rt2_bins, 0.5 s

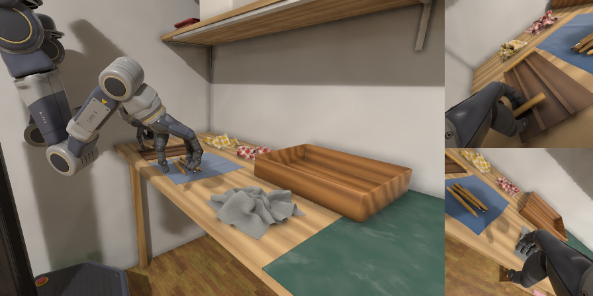R 384 -341 869, 0 0 -100, 99 14 0, 44, tips 15 18 124, 21 76 125, 4 76 125, -12 77 122, -28 79 109. L 410 213 782, 1 -11 -99, -100 -5 0, 29, tips 15 -25 124, 23 -68 125, 7 -70 126, -10 -40 66, -22 -39 59. Base. Camera 226 -892 1070, 44 86 -27, 89 -46 1

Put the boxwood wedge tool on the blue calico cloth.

0 128 128 128 128 128 128 139 128 128 128 128 128 128 128 128 128 128 128 128 128 128 128 131 135 130 123 128 123 180 128 128 128 128 128 128 127 130 127 128 128 128 128 128 128 128 128 128
